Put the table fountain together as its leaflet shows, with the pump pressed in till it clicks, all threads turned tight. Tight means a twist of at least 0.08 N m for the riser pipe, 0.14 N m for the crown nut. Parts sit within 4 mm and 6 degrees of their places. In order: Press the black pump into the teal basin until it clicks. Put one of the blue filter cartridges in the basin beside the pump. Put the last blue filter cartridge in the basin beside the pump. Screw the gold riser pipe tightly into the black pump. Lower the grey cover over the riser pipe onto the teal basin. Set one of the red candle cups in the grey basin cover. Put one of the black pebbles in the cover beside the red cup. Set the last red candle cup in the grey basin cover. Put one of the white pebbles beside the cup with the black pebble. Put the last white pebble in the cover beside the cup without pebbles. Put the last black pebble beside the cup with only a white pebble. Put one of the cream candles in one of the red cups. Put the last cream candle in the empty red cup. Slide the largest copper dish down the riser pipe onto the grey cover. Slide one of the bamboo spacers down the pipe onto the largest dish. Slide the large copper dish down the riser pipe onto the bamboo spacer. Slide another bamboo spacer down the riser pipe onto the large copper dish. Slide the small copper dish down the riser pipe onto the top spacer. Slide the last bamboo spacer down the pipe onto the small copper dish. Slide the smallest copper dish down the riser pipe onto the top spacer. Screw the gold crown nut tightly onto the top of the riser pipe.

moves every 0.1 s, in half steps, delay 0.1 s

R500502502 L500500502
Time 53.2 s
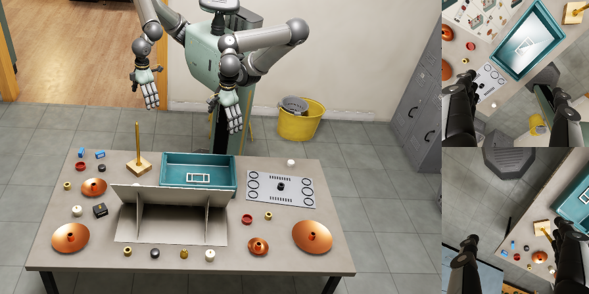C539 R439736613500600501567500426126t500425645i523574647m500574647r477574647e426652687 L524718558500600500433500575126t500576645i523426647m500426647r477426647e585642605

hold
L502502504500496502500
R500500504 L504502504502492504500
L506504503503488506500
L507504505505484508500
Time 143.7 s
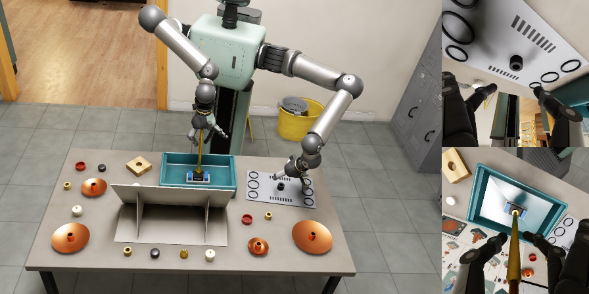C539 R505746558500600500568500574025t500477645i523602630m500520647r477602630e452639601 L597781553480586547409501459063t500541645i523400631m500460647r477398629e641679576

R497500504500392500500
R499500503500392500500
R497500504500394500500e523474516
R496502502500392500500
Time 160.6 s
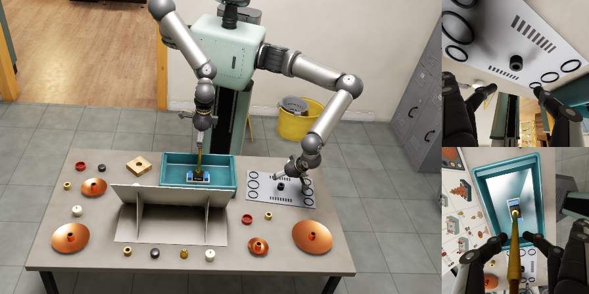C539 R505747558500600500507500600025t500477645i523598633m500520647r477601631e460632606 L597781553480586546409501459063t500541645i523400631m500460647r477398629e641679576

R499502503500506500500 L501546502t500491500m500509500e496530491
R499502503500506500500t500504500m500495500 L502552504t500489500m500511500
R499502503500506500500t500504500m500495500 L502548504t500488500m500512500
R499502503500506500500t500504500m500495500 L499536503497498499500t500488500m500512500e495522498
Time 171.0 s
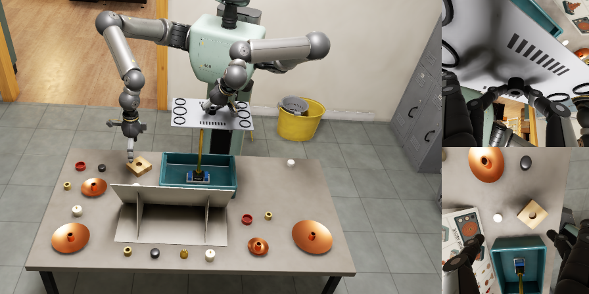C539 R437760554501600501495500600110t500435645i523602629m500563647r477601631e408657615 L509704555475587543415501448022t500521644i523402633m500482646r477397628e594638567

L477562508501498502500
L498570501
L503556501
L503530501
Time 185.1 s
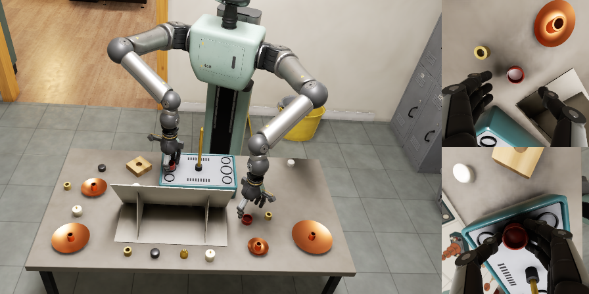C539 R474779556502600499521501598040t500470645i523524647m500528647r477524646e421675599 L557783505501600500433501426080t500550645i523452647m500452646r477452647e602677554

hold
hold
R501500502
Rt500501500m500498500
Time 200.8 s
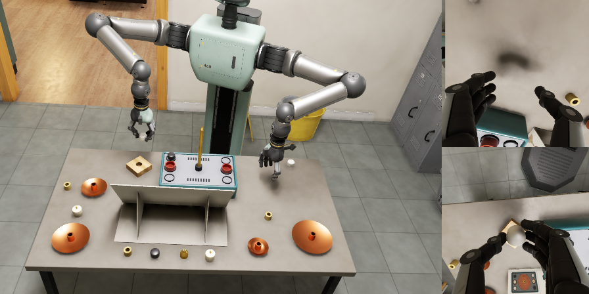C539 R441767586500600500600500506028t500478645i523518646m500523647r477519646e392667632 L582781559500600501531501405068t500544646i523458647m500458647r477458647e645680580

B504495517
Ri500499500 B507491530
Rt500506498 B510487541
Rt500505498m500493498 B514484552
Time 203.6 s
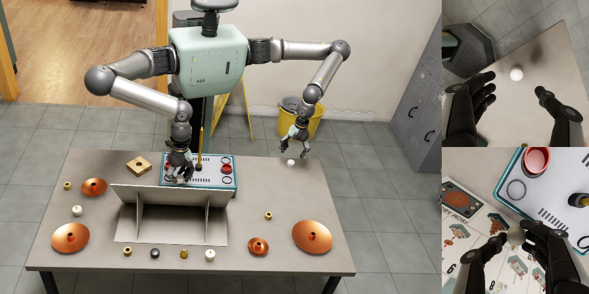C539 R486767526500600500573500568028t500478645i523517646m500524647r477518646e419667530 L612781594499600500584501446068t500544646i523458647m500458647r477458647e647680651

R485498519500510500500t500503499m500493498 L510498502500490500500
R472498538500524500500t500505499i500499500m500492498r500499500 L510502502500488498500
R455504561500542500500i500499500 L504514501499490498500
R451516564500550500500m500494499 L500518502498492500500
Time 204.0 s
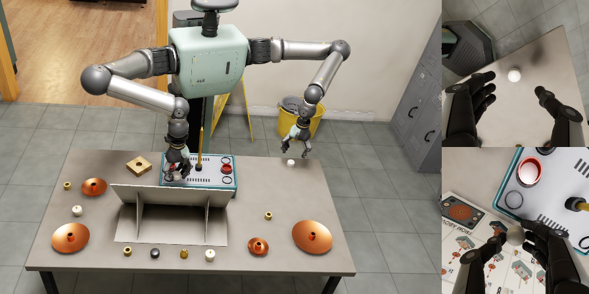C539 R480767533500600500585500553028t500477645i523518646m500523647r477518646e413669532 L614782594500600500588500453068t500544646i523458647m500458647r477458647e647680652

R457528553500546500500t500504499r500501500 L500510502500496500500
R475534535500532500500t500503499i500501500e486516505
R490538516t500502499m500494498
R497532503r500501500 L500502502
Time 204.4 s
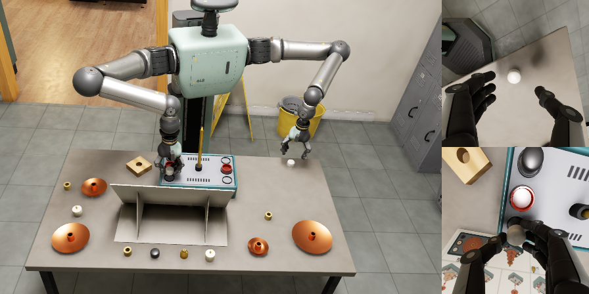C539 R474773541500600500595500531028t500477645i523518646m500523648r477519646e408673534 L614783595500600500589500454068t500544646i523458647m500458647r477458647e647680651

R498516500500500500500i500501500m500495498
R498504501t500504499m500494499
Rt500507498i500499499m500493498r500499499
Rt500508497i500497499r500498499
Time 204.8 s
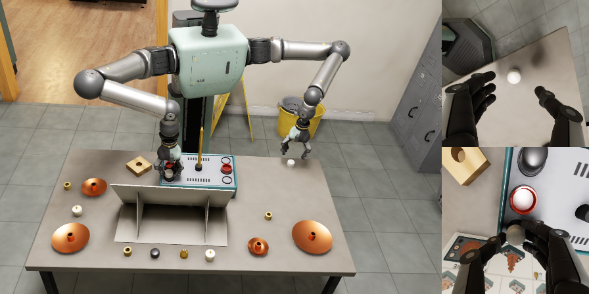C539 R474776541500600500595500531028t500477645i523518646m500523647r477519646e409674533 L614783595500600500589500454068t500544646i523458647m500458647r477458647e647681651

R502502500t500508498m500492498r500498500 L498514500t500497500i500503500m500503500r500503500
R504506501 L496538499t500494500i500507500m500507500r500507500
R504512501m500491497 L496552501t500490500i500510500m500510500r500510500e502528486
R500516500t500506498m500492498 L498550501t500489500i500511500m500511500r500511500e502534492
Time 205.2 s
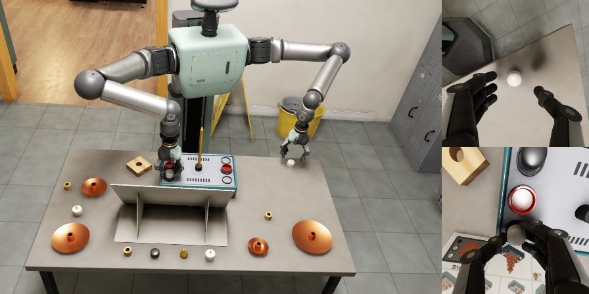C539 R475777541500600500595500531027t500479645i523516645m500524647r477517646e410675533 L613790594500600501589500454058t500539646i523463647m500463647r477463647e647684649

R500516502t500504499i500501501m500493498r500501500 L498540501t500488500i500512500m500512500r500512500e501528494
R500514502t500503499 L498532501t500488500i500512500m500512500r500512500e501522494
R500510502t500502499i500502500m500494498r500502500 L498526500t500497499i500502499m500501499r500501499
Ri500502500 L498518500t500493498i500504499m500503499r500503499
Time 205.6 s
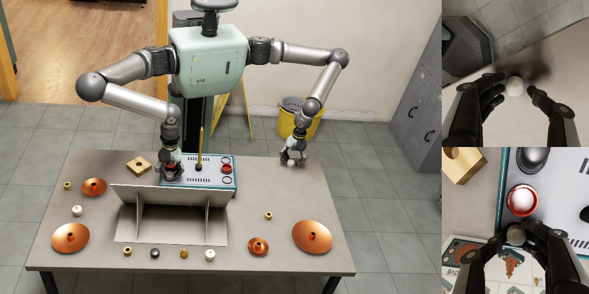C539 R475779541500600500595500531028t500478645i523517646m500523647r477518646e410676532 L613797595500600501589500454035t500528646i523475647m500475647r477475647e647689647

L500508500t500497500i500502500m500502500r500502500
Rt500506499i500499500m500493499r500499500 L500504502t500495500i500505500m500504500r500504500
Rt500509497i500497499m500491498r500497499 Lt500496500m500504500r500504500
Rt500512496i500495499m500489498r500496499 Lt500496499i500501500m500501500r500501500
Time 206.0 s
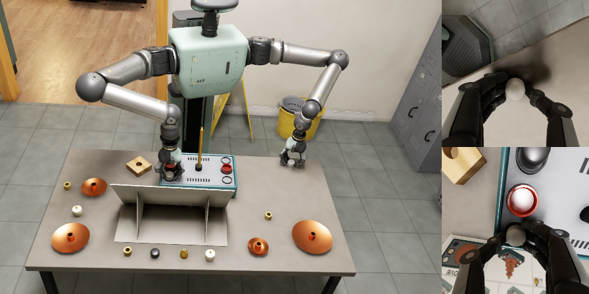C539 R475779541500600500595500531028t500478645i523517646m500523647r477518646e410676532 L613798594500600500589500454030t500524645i523479646m500477647r477478646e647689647

Ri500497499 Lt500491497i500503499m500504499r500503499
Rt500509498m500490498r500499500 Lt500485495i500506498m500507498r500506498
Rt500507498i500501500m500491498 Lt500486495m500509497
Rt500505499m500492498r500501501 Lt500487496i500506499m500513497r500506499
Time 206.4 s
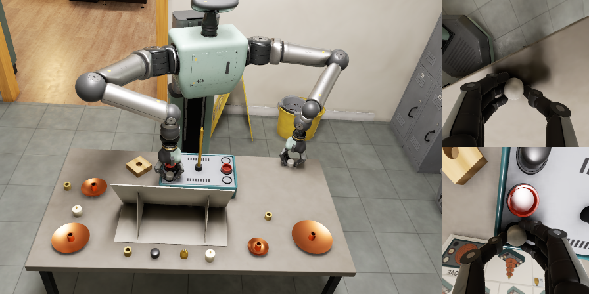C539 R475779541500600500595500531027t500479644i523515645m500524647r477516645e410676532 L613798595500600500589500454027t500519643i523484645m500474647r477483645e647689647

Rt500504499i500502501r500502501 Li500504499m500515496
Rt500502499i500501500m500496499r500501500 L500492502t500491497i500502500
Rt500501500i500499500m500500501r500499499 L500476502t500493498m500512497r500500501
R500502502t500500499i500499499m500501500r500499499 L488462497500498500500t500496499i500499501m500511498r500498501
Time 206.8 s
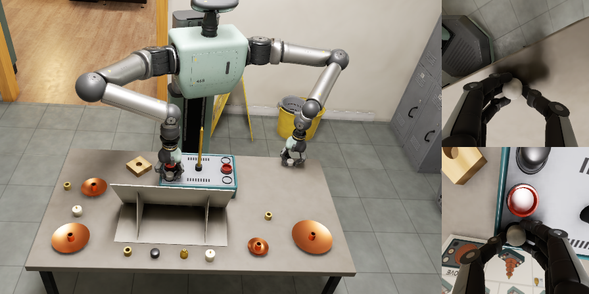C539 R475779541500600500595500531029t500478645i523516645m500524647r477517645e410676532 L613796595500600500589500454027t500518644i523486645m500474647r477486645e647688648

R498500501i500500499m500501500r500501500 L471456493500496500500t500497500i500498501m500510499r500497501
R498490501t500499500i500501500m500501500 L443458487500492500500t500499500i500496501m500509499r500497501
R500476500i500502500m500501499r500502500 L411462477500486500500t500499500m500508498r500497501
R498456501500496500500t500495500i500506500m500505499r500506500 L389466474500480500500t500500499m500507498r500497501e476474384
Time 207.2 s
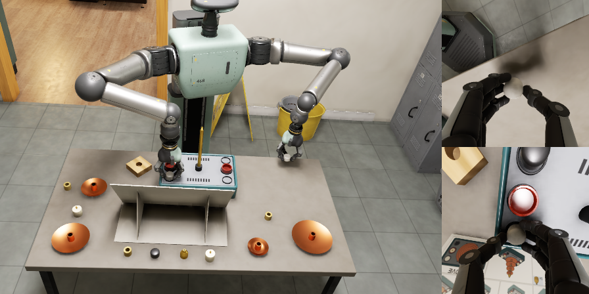C539 R475777541500600500595500531031t500477644i523516645m500526648r477517645e409675533 L601786591500600500592500460028t500521645i523483646m500475648r477483646e646685640

R492434500500486500500t500492500i500512501m500507499r500511501 L381470472500476500500i500498500m500506498
R487414495500474500500t500489500i500515502m500509500r500514501 L382470470500474500500t500499500m500505499r500498500
R479402484500462500500t500487500i500516502m500510500r500514501e467444539 L381470472500474500500t500497499m500506498e435468366
R484396465500452500500t500487501i500515501m500511500r500514501e475428541 L380470469500474500500t500494499i500502500m500508498r500501499e416452369
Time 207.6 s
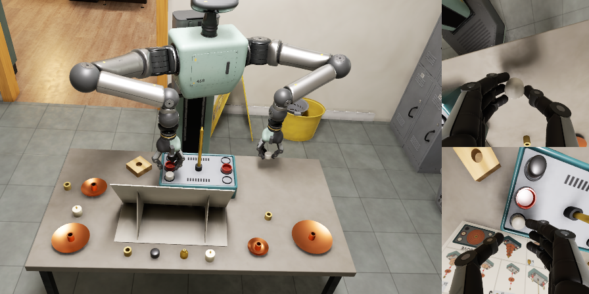C539 R472759539500600499588500548050t500467645i523530646m500535647r477531646e403666539 L576780584501600500597499477029t500523645i523481646m500476647r477480646e636679611

R494396445500444500500t500489500i500512500m500509500r500512500e493424535 L380470469500474500500t500491498i500503500m500509498r500503499e409458382
R502402428500436502500m500505500e510432525 L380472469500474502500t500490497i500503499e403472397
R507410415500432502500r500504500e527432517 L382472470500476502500t500492497e393458410
R508420403500428502500e537440508 L388476471500478502500t500495498i500501500m500508498e391458425
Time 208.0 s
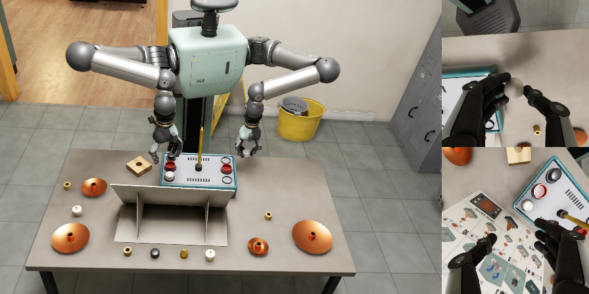C539 R472738524500600500557500582068t500457645i523542647m500542647r477542646e404651545 L549773577501600500600499496028t500521645i523484645m500475648r477483646e614670587

R507436394500428500500e547454495 L401486477500484500500t500497499i500499501m500508498r500499500e408478441
R507452386500424500500t500499500e555466485 L430508484500490502500t500498500i500498501m500507498e434506458
R506464382498422501500e565472480 L469532492500494502500t500498500r500498501
R504476379498420501500e574478476 L498536500t500498500m500506499
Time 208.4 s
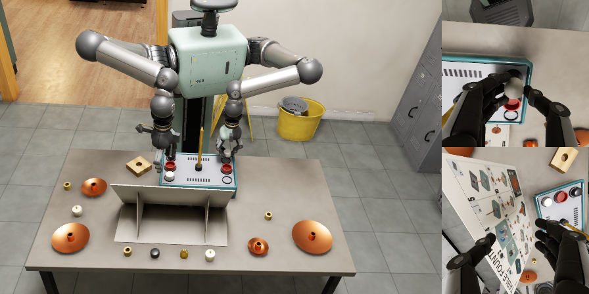C539 R473726499500600501506499600069t500456645i523542646m500543647r477543647e415643543 L534774573501600500600499505028t500522645i523483646m500476647r477482646e599669577

R503484375498418501500e587482473 L503520503m500505499
R501498376498420500500e593498466 Lt500498499i500499500r500499500
R500516378496420499500e599518459
R497546390496422501500e592540455 Li500499500
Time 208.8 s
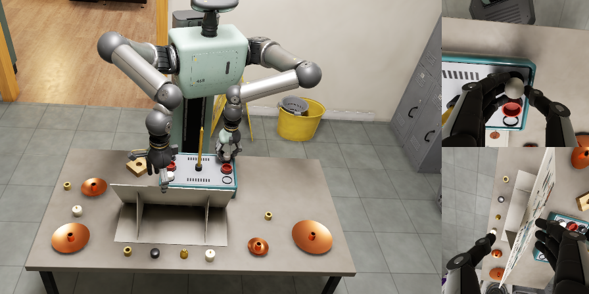C539 R474725473501600502449499586069t500456645i523542646m500543647r477543647e436642536 L534776573500600500600500505029t500523645i523482646m500476647r477481646e599671577

R498576411496424501500e570564452 Lm500504499
R498602444498428500500e534580455 Lt500497499m500506498
R494622474498430500500e501582463 Lt500495499i500501500m500507498r500501500
R494632492498432500500e485584469
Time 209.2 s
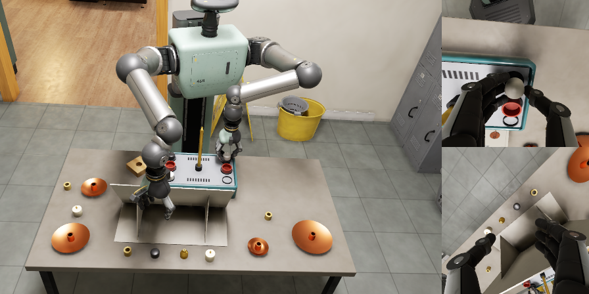C539 R473745459500600502411499546069t500456645i523542646m500543647r477543647e445657527 L535776573500600500600500505028t500523645i523482646m500476647r477480646e599671577

R496632501498438500500e482586475 Lt500494499r500502500
R497628505498444500500e485584480
R499618506498452500500e487584484 Lt500496499m500505499r500501500
R499598506498464500500e492570490 Lt500497499i500499500r500499500
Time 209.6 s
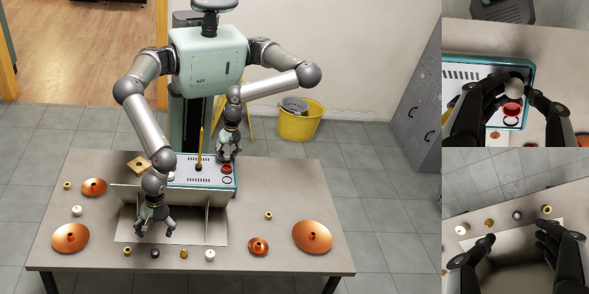C539 R472775459500600502400500503069t500456645i523542646m500543647r477543647e443675522 L534776573500600500600500505028t500522645i523482646m500476647r477482646e599671577

R497572503498476500500 Lt500498499
R500544502498488500500 Lm500505499
R501520502 Lr500499500
hold
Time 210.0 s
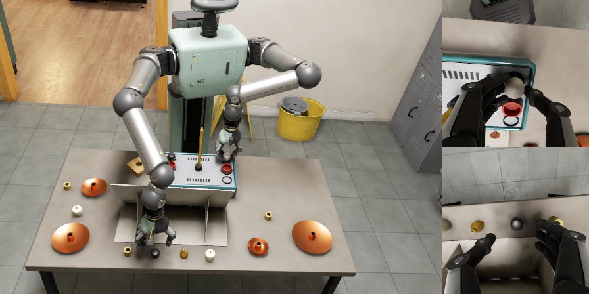C539 R472783459500600501400500495069t500456645i523542646m500543647r477543647e443682521 L534776573500600500600500505029t500523645i523482646m500476647r477481646e599671577

R501500504500500500500
hold
R500512502t500504500i500496500m500497500r500497500 L499504504t500497499m500506498
R497536503t500507500i500493500m500493500r500493500e504532499 L497508503
R497550505t500510500i500490500m500490500r500490500e504540499 L495514503
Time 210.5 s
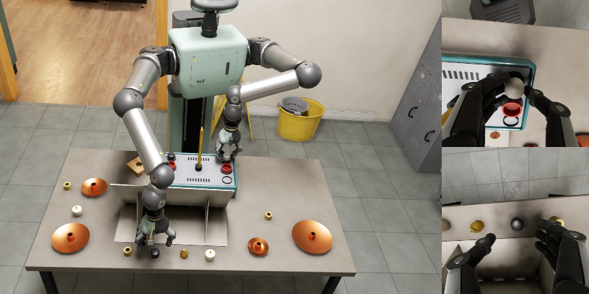C539 R472785459500600501400500495066t500457645i523541646m500541647r477541647e443685521 L534777573500600500600500505029t500523645i523482646m500476647r477481646e599672577

R495550505t500512500i500489500m500489500r500489500e504536499 L498516501t500495499i500501500r500501500
R497542503t500512500i500488500m500488500r500488500 L500516502m500506499
R499534504t500512500i500488500m500488500r500488500 L501514502
R499524504t500502500i500499500m500499500r500499500 L501510502
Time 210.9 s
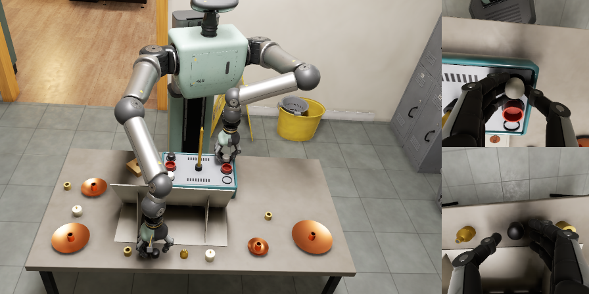C539 R471795460500600501400500495041t500469645i523528647m500528647r477528647e444691521 L534780573500600500600500505028t500522645i523482646m500476647r477481646e598674576

R500516502t500506499i500498499m500497499r500497499 Lt500497499m500506499
R500508502t500501500i500499500m500498500r500498500 Lt500499499i500498500m500504499r500498500
Rt500505500i500495500m500495500r500495500
Rt500504500m500495500r500496500
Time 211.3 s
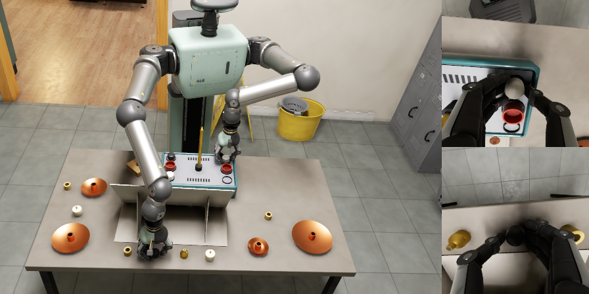C539 R471798460500600501400500495032t500474645i523524646m500524647r477524646e445693521 L534780573500600500600500505029t500523645i523482646m500476647r477481646e598674576

Rt500502500i500499500m500499500r500499500 Lt500495499i500501500m500505499r500501500
Rt500507498i500498499m500496499r500497499 Lt500491498i500503500m500507499r500503500
Rt500513495i500495498m500493497r500495498 Lt500487496i500505499m500509498r500505499
Rt500514495m500491497r500494498 Li500505499m500510498r500505499
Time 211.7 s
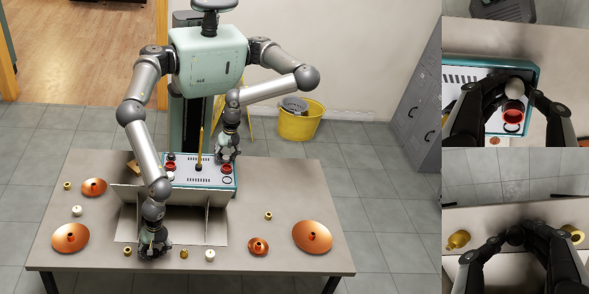C539 R471798460500600501400500495029t500477645i523521646m500523647r477521646e444692521 L534780573500600500600500505028t500522645i523482646m500476647r477482646e598674576

Rt500514495i500494498m500488496r500494498 Lt500492497i500502499m500508498r500502499
Rt500511496i500496499m500485496 Lt500495498i500499500m500508498r500499500
R502490500t500510497m500484496r500497500 Lt500497499m500504499r500499500
R504472501 L500502502t500499500i500500501m500501500
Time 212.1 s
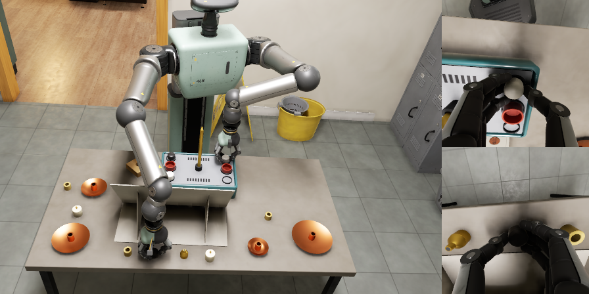C539 R471797460500600501400500495027t500481643i523515644m500526647r477514644e444692521 L534780573500600500600500505028t500521645i523484645m500476647r477484645e599674576

R516454496t500509498 Lt500501500i500499500m500499500
R536438489t500508498i500500501m500487497 L500500502r500499500
R557434486t500506498i500501501m500488497r500501500 L501492502t500501500i500499500m500499500r500498500
R577434483t500503499i500502501m500489497r500502501 L501478502i500498500m500499500
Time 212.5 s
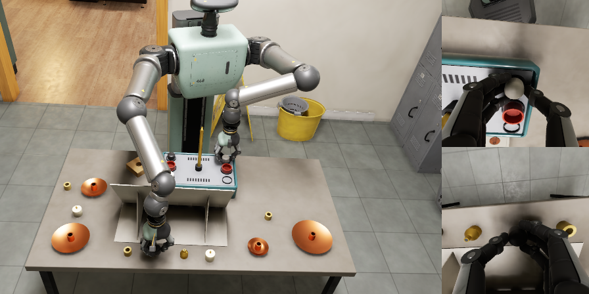C539 R477787458500600501400500495027t500481644i523514644m500526647r477513644e450686521 L534780573500600500600500505031t500523645i523484646m500474647r477483646e598673576

R579424491t500502500i500503501m500490498r500504501 L511466499t500504500i500494500m500495500r500494500
R564402508t500501500i500503501m500491498 L524460494t500508500i500489501m500493500r500489501
R545384524t500501500i500503501m500492498r500503501 L551466486t500511500i500486501m500491500r500486501
R531378533t500501500r500502501 L583482474t500512500i500485501m500490500r500486501
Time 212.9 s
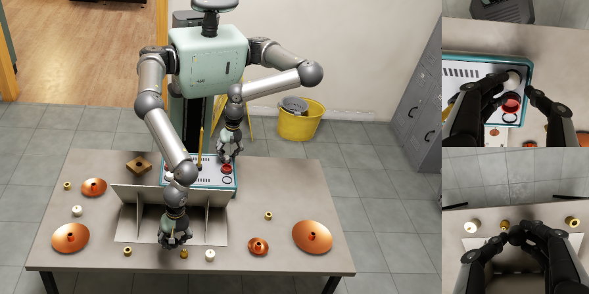C539 R491768457500600501400500495028t500479645i523517645m500525647r477517645e460676522 L538772572500600500600500505040t500527645i523476646m500469647r477476646e605668581

R524378537i500502501m500494499r500502501e489412518 L608496466t500513500i500486500m500489499r500487500e583490565
R518376542e491402527 L620502461t500513500i500487500m500488499r500487500e580494568
R516378550t500502499e489400534 L620504461m500493500r500491500e571500568
R518386560t500501499i500501500r500501500e490404541 L617504462m500497500e560502563
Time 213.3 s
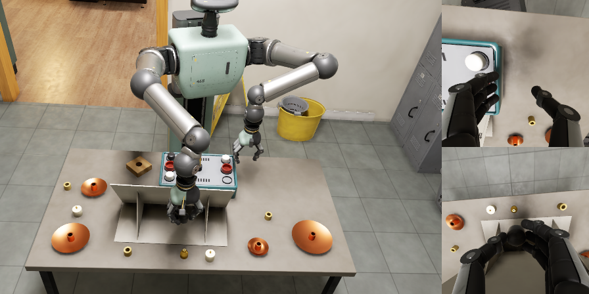C539 R496741464500600500400500495029t500477645i523519646m500524647r477518646e456655527 L561771564500600500600500505067t500541645i523460647m500457647r477460647e622667595

R524406576m500495499e481416541 L619504462m500501500e549504558
R529438594e472432538 L617504462e539504549
R535478606t500505499i500499500m500494499r500499500e464458526 L613504461e529504540
R537520613t500508498i500498499m500493498r500498499 L606502463e521504530
